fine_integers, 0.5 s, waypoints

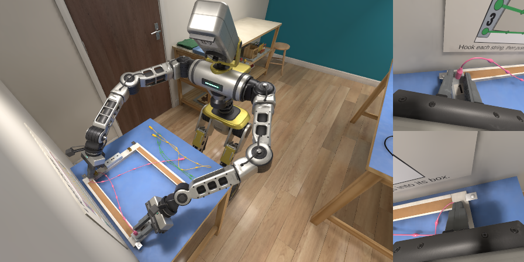R 697 -245 37, 50 -3 -87, -5 -100 1, 0. L 712 118 52, 80 -34 -50, -39 -92 0, 22. Base. Camera 736 403 741, -55 -44 -71, -62 79 -1
69730,-24482,3705,30150,-733,8027,0,71219,11755,5216,25076,-5061,14484,2219,0,0,0

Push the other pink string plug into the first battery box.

69733,-24486,3676,30150,-734,8027,6,68769,11939,6623,25447,-5342,13941,2219,19,-3,0
